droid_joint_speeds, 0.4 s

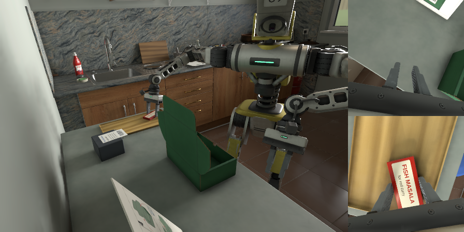R joints 94 128 -117 101 89 -54 -27, 163 -601 23, 24 -1 -97, -3 -100 0, 56. L joints 92 45 -109 120 49 -66 81, 475 142 111, 54 -6 -84, -12 -99 0, 27. Torso joints 389. Base. Camera 1051 189 549, -74 -52 -42, -55 83 -6

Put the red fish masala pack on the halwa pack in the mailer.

[-0.20, 0.06, 0.56, 0.28, 0.20, -0.49, 0.36, 0.51, 0.02, 0.00, 0.01, 0.01, 0.03, -0.01, -0.01, 0.75, -0.009, 0.000, 0.000, 0.000]
